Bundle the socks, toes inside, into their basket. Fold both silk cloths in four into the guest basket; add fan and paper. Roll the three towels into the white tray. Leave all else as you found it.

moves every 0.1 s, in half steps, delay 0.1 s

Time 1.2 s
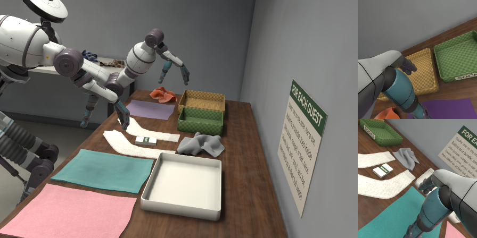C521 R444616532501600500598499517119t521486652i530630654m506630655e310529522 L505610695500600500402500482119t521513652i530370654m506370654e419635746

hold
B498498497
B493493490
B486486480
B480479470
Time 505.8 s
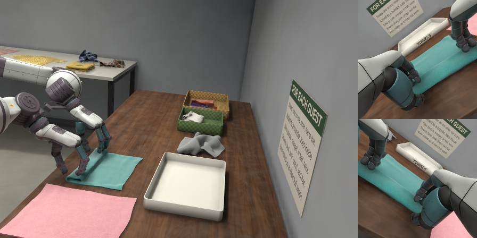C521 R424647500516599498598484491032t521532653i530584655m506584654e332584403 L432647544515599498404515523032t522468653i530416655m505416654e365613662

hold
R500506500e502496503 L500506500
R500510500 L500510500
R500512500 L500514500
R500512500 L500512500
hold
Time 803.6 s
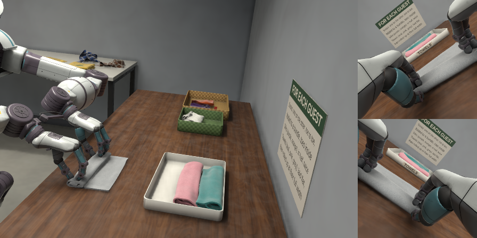C521 R429648493532594494594467490010t521541653i530570655m506572655e304581421 L436649538532595494408532524012t522461653i530428655m506428655e406613663

R502500499t500505500m500495500 Lt500495500i500506500m500506499
Rt500506500i500493499m500495500 L502502499t500494500m500506500
Rt500507499i500493498m500494499 Lt500493500i500506500m500506500
Rt500506499m500494499 Lt500497499i500508499m500507499
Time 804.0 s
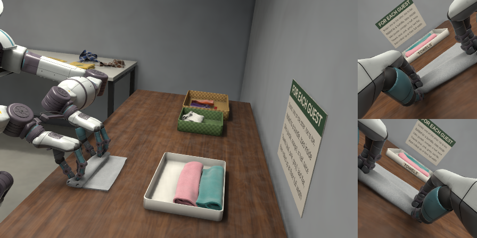C521 R429648493532594494594467490003t522543654i530566656m505567655e304581421 L437648538532595494408532524006t522460654i530432656m505433656e406613662

Rt500506498i500496499m500498499 L500502500t500490498m501504498
Rt500512496i499492497m501497498 Lt501484496i500510497m501506497
Rt501517495i499489496m501496497 Lt501479494i499510496m501506496
Rt501518495i499488496m501495498
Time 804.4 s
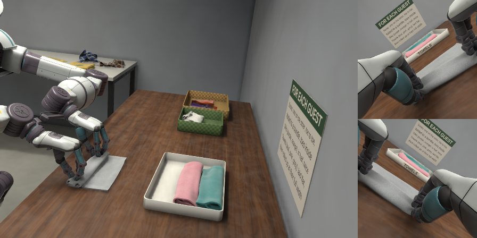C521 R429648493532594494594467490000t522544654i530565655m506565655e304581421 L437648538532595494408532524002t522459655i530437655m506436655e406613662

Li499510496m500507497
hold
Rm500495498
Rt501518494i499488495
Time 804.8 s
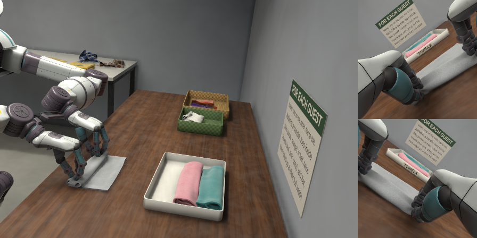C521 R429648493532594494594467490000t522545654i530564655m506564655e304581421 L437648538532595494408532524001t521459655i530438654m505437655e406613662

R502502499500500503500
R504498499502500509500 L504498499502500509500
R509494498502500516500 L507494500502500516500
R510490497503500520500 L510490500503500520500
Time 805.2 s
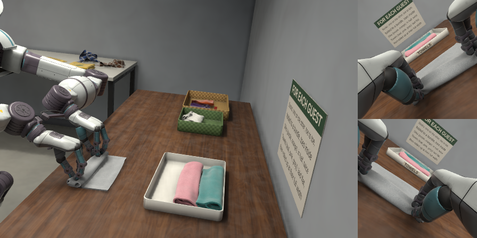C521 R429647493529596495595471490000t522546654i530565656m506564655e304580421 L437648538528596495407529524001t521459655i530438654m505438655e406613662

R510488497504500522500 L509490498504500522500
R509488496504500522500 L509488498504500522500e507480490
R509488498504500522500 L509488498504500522500
R510488497504500522500 L512488499503500520500
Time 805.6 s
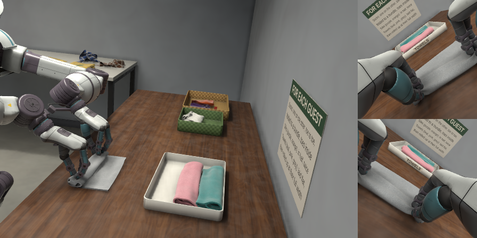C521 R430645493512599498599488489000t522545654i530565655m506563654e310576423 L438646537512599498404512525000t521459655i530439654m505438654e407609660

R513488497504500522500 L513486497501500522500t501479494
R513490497506500521500 L514488499501500522500
R513490497506500521500e531476511 L514488499501500522500
R513488497506500521500 L513490497501500522500
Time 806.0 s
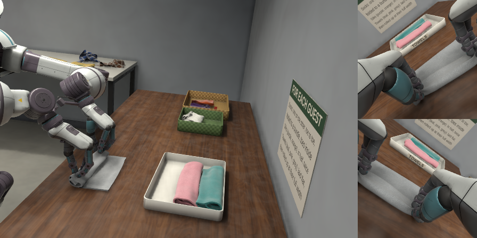C521 R432644493499600502599501489000t522545654i530565655m506563654e314573424 L440644537499600499403499525000t521460655i530439654m505439654e408608659

R515488496506500521500 L513488497500500520500i499509497
R515492496506500521500 L514492499500500520500
R518494497506498521500 L519494498501500522500
R518494497506498521500 L519496498501502522500
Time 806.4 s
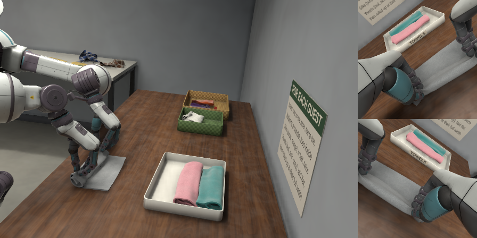C521 R434641492483598507598518490000t522545654i530565655m506563654e322569428 L443642537482598500405482525000t521459655i529438655m505439654e408607655

R518496497506500521500 L518496497501502522500m501505498e504490482
R518496497506500521500 L518496497501500522500e504490482
R519496495506500521500 L518496497501500522500
R522502493507498522500 L520502497500500523500
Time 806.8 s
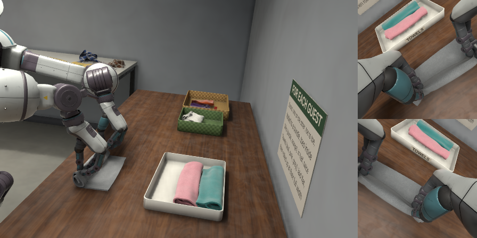C521 R437640492468594511594533492000t522545654i530565655m506563654e330568431 L445641536467594501409467525000t521459655i529438655m506439654e409605651

R525506493508498524500 L525506496499502526500
R526512495508498527500 L528510497499502526500
R526512495507498525500e553500533 L528510497499502526500
R525512496507498520500e545502529 L523512497499502521500
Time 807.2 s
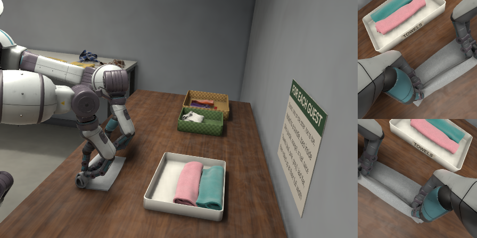C521 R442642491452586516587549496000t522545654i530565655m506563654e340569437 L450642535450587502417451526000t521459655i529438655m506439654e409606644

R519514495505500514500e535504523 L522516499499502516500
R518518497504500512500 L518518497499500511500
R518514497503500510500 L518514497500500510500
R512512499 L510512500
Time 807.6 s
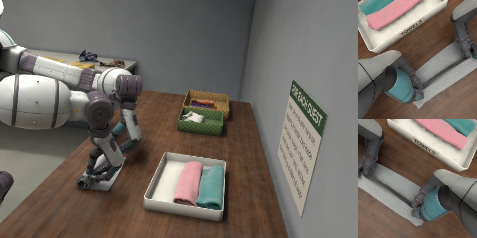C521 R445644490444581519582557498000t522545654i530564655m506563654e347570442 L453645535441581502422443527000t521459655i529438655m506439654e409607639

hold
hold
R497498500
L500500500500500500500
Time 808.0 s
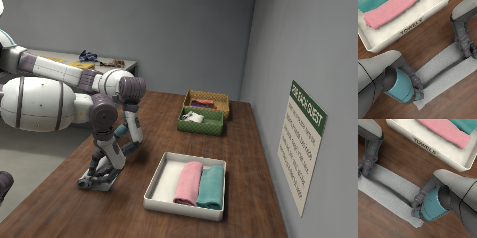C521 R446645490444581519582558498000t522545654i530564655m506563654e348570442 L454645535441581502423443527000t521459655i529438655m506439654e409607639

hold
R504504499501498502500 L504504499
R509506498 L509506498
R513508497 L513510497
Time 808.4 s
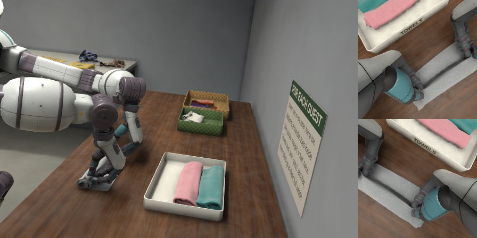C521 R446645490443580519582558499000t522545654i530564655m506563654e348571443 L454646535441580502423442527000t521459655i529438655m506439654e409607638

R515510496 L516510498
R512508496 L512508499
hold
hold
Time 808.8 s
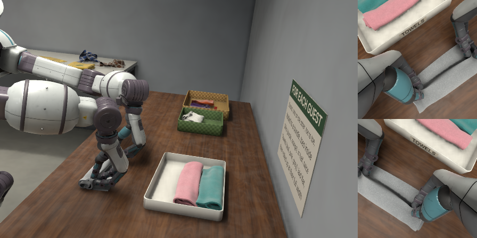C521 R449647489443580519581558499000t522545654i530564655m506563654e351572444 L457648534441580502423442527000t521459655i529438655m506439654e409607636

hold
L500500500
hold
L503502500
hold
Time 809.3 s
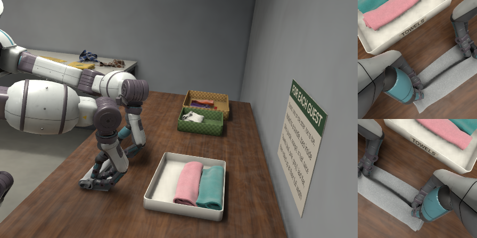C521 R449647489443580519581558499000t522545654i530564655m506563654e351572444 L457648534441580502423442527000t521459655i529438655m506439654e409607637

hold
hold
R500498500498502491500t501515495i500491497m500499499 L500498500500500493500t501482495i500507498m500501499
R503496500495502484500t500503498i500503500m500509501 L502496499499498483500t501494497i500495500m500491500
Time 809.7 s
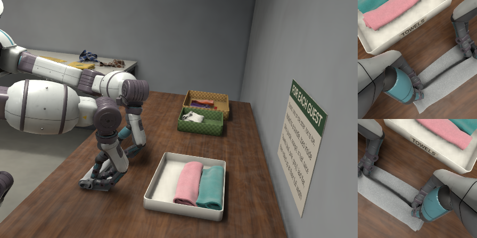C521 R449647489445581519582557498000t522545654i530565655m506563654e350572444 L457648534442581502422444527000t521459655i529438655m506439654e409607637

R502494499493502478500t500490499i500517500m500513500 L502496499499498478500t500507498i500481500m500481500
R501494502493502478500t500485499i499519499m500518500 L503496500499498478500t500512498i500475501m500475501e500494530
R503496500494502479500t500483500i499520500m500515500 L503496500499498478500t500514499i500477498m500481500
R504498499495502481500t500491500i500510499m500512500 L504494499499498478500t500508500i500488499m500491500
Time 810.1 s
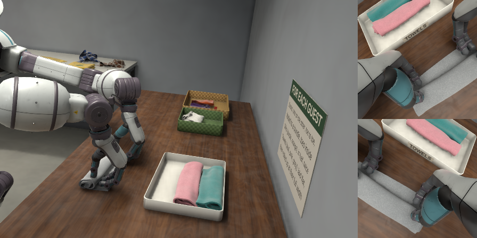C521 R450646489456589515589545495023t522535653i530580655m506578654e345571440 L458647534453588501415455527026t521466653i530420656m506418655e409607641

R504498499494502482500i500504500e476490485 L504496499500500480500i500497499
R504496499493500480500 L503496498500500480500i500501500
R504494502493500480500 L503496498500498480500
R503496500494502482500 L504496499500498480500
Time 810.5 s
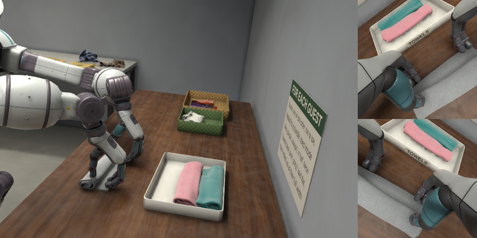C521 R452646489470595511595531492037t522529653i530587655m506587654e340569437 L460646533469595500408470526037t521471653i530413654m506413654e409606646

R504498499493502480500 L504496499500498480500
R504498499493500480500 L506496498500500480500
R506496501493500480500 L505496496501500479500
R504496499491500479500 L504496499501500479500
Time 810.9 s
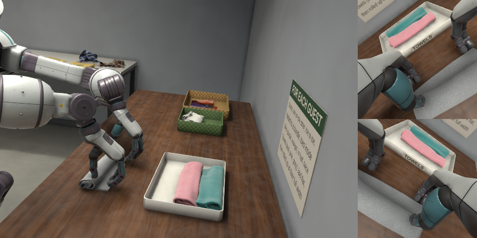C521 R453645489483598506598517490037t522529653i530587655m506587654e336569434 L462646533483598500405483525037t521471653i530414654m506413654e409606648

R504496499491500479500 L503498498501500479500
R503498500493500480500e483498491 L504498499501500479500e500494513
R503498500496500488500
hold
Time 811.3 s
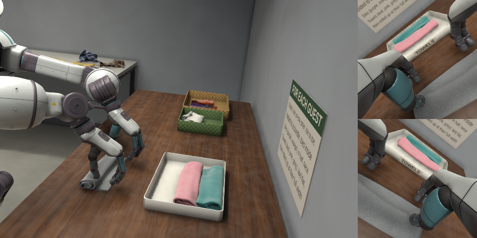C521 R455644488496600501599504489037t522529653i530587655m506587654e332569433 L463645533496600501403496525037t521471653i530414654m506413654e409605650

L500500500500500500500
R500502500500500500500
hold
R500498500t500499500i500501500m500501500 L500498500t500502500i500497500m500497500
R500486500499500498500t500496500i500504500m500504500 L500488500499500498500t500503500i500496500m500496500
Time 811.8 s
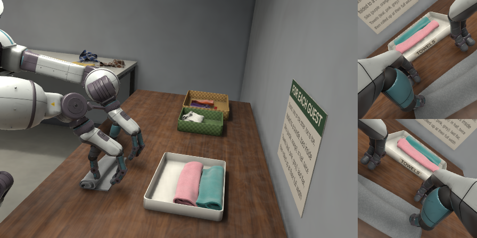C521 R455645488496600501599504489037t522529653i530587655m506587654e332569432 L463645533496600501403496525037t521471653i530414654m506413654e409605650

R500474500499500496500 L500476500499500496500
R500466500499500496500 L500466500499500496500
R498468501499500496500 L497466500499500496500
R487476503498500491500 L487476503498500491500
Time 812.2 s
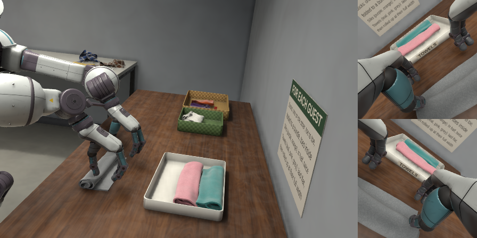C521 R455639488499600500599501489044t522526653i530590655m506590654e331568432 L463640533499600500403499525044t521474653i530410654m505410654e409603651

R474486505497500487500 L474488505497500487500e500494520
R465490507499500486500 L465492507498500484500
R465490507499500486500e461504482 L464490505499500486500
R465496504497500487500e462502484 L465496507499500488500
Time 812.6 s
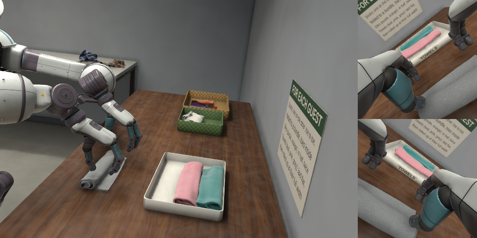C521 R451636489506600499599494489045t522526653i530590655m506591654e325569429 L459637534507600499403507525044t521474653i530410654m505410654e409602654

R466504506497500487500 L466502506499500488500
R466508506499500488500 L468508507497500490500
R469506506500500490500 L471506505497500490500
R481502505498500494500 L480504503
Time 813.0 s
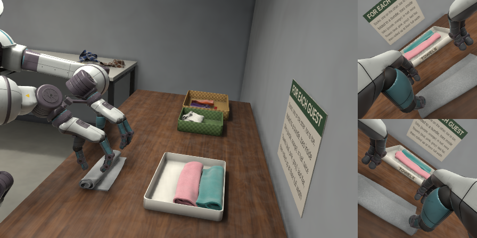C521 R443636490517599497598483489045t522526653i530590655m506591654e316572425 L452637535516599496405517525044t521474653i530410654m505410654e408604659

R492502503 L491502502500500497500
hold
hold
hold
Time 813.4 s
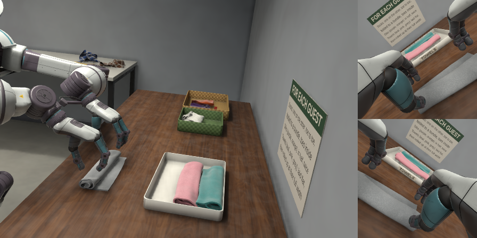C521 R442637491518598496598481489045t522526653i530590655m506591654e315572425 L450638535519598496405519525044t521474653i530410654m505410654e408605659

hold
R488506501501500494500t500503500i500497500m500497500 L490506500499500496500t500498500i500503500m500503500
R478512501499500488500i500498500m500499500 L480512503499500488500t500497500i500502500m500501500
R472516503496500485500t500508499i500495499m500499500 L474516505498500484500t500499500i500501500m500501500
